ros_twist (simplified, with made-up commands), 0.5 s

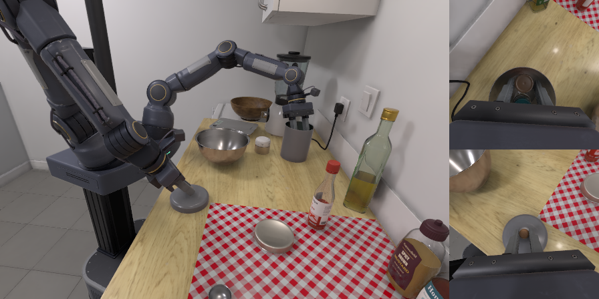R 433 -193 45, 35 50 -79, 82 -58 0, 20. L 679 224 102, 32 -30 -90, -67 -74 1, 43. Camera 719 -640 430, -34 83 -44, 92 40 5

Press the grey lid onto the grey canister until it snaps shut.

right_twist: {linear: {x: 0.001, y: 0.000, z: 0.045}, angular: {x: 0.00, y: 0.00, z: 0.00}}
right_gripper: {position: 0.000}
left_twist: {linear: {x: 0.000, y: 0.001, z: 0.047}, angular: {x: 0.00, y: 0.00, z: 0.00}}
left_gripper: {position: 0.043}
